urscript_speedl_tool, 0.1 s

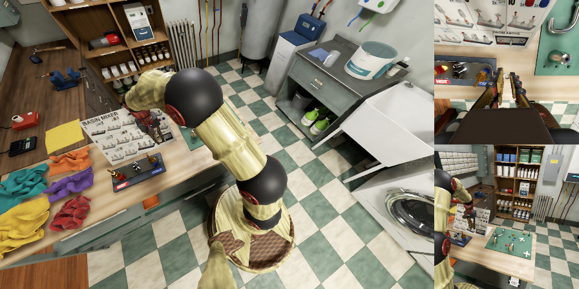R -321 687 433, 1 100 0, 85 -1 53, 15. Base. Camera 860, 0 87 50, 100 0 0

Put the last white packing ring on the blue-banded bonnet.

speedl(in_tool([-0.091, -0.229, -0.028, 0.00, 0.00, 0.00]), a=5)
rq_move(237)
set_base([0.000, 0.000, 0.00])
